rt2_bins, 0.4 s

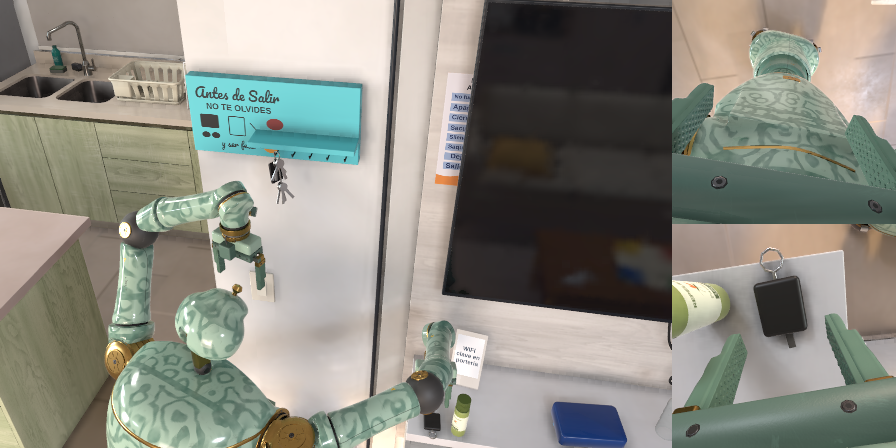R 543 -378 68, -25 -13 -96, -44 90 -1, 66. L 281 55 522, 0 0 -100, 0 -100 0, 110. Camera -525 -694 1404, 71 43 -56, 52 -85 1

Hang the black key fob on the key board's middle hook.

0 126 125 119 129 129 127 102 128 128 128 128 128 128 0
